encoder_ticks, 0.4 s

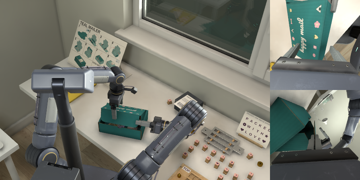R joints 26 47 2 102 -122 -83 -119, 433 -122 126, 0 100 0, -85 0 53, 2. L joints -25 41 10 84 -25 69 -45, 468 -5 155, 0 1 -100, -100 0 0, 101. Torso joints 404. Base. Camera -658 -390 1343, 72 19 -66, 25 -97 0
2339,2585,2071,3208,664,1098,691,2,1761,2514,2158,3005,1764,2835,1537,101,404,0,0,2048

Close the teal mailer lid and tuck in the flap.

2339,2585,2071,3209,664,1098,690,0,1772,2539,2151,3024,1755,2786,1539,93,404,0,0,2048
